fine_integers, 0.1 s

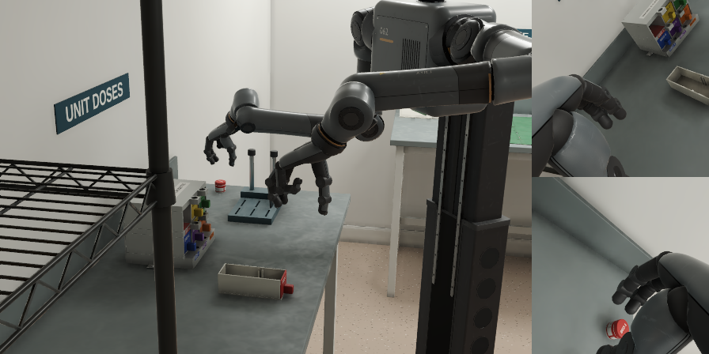R 381 -538 145, -18 -13 -98, 58 -81 0, 47, tips 17 15 123, 26 79 124, 6 79 125, -13 40 67. L 522 289 310, 0 1 -100, -58 81 1, 72, tips 17 -2 124, 28 -91 125, 6 -91 124, -13 -40 66. Base. Camera 1075 1403 771, -38 -87 -31, -92 40 0
38104,-53819,14457,29103,9396,-3232,4714,1702,1494,12324,2644,7866,12449,560,7851,12481,-1310,4023,6660,52157,28926,31028,-9547,29871,114,7220,1667,-228,12379,2758,-9085,12502,560,-9111,12409,-1310,-4009,6639,0,0,0

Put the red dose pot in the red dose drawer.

37379,-56675,14336,30078,7170,-2798,4730,1711,1481,12323,2627,7888,12450,560,7871,12485,-1309,4022,6605,52136,28954,30983,-9547,29876,116,7227,1665,-238,12380,2776,-9117,12499,560,-9115,12404,-1325,-4015,6610,-2,0,1
